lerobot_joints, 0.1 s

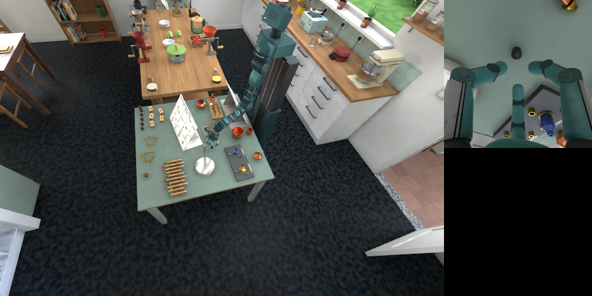R joints -18 4 81 -18 -49 -150, 452 95 86, 0 1 -100, -100 7 0, 36, tips 0 -27 153, 22 13 153, -23 13 153. Torso joints 836. Base. Camera 817 929 1443, -26 -47 -84, -92 39 6
{"j1.pos": -17.8, "j2.pos": 4.1, "j3.pos": 81.4, "j4.pos": -17.9, "j5.pos": -49.1, "j6.pos": -150.5, "grip.pos": 24, "thumb_x.pos": 0.0, "thumb_y.pos": -26.7, "thumb_z.pos": 152.7, "index_x.pos": 22.5, "index_y.pos": 13.0, "index_z.pos": 152.7, "middle_x.pos": -22.7, "middle_y.pos": 13.1, "middle_z.pos": 152.6, "t1.pos": 835.8, "forward.pos": 0.0, "left.pos": 0.0, "turn_left.pos": 0.0}

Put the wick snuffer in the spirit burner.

{"j1.pos": -17.5, "j2.pos": 6.2, "j3.pos": 73.0, "j4.pos": -22.7, "j5.pos": -43.7, "j6.pos": -143.9, "grip.pos": 25, "thumb_x.pos": 0.0, "thumb_y.pos": -26.9, "thumb_z.pos": 152.8, "index_x.pos": 22.7, "index_y.pos": 13.3, "index_z.pos": 152.8, "middle_x.pos": -23.0, "middle_y.pos": 13.4, "middle_z.pos": 152.7, "t1.pos": 835.9, "forward.pos": 0.0, "left.pos": 0.0, "turn_left.pos": 0.0}
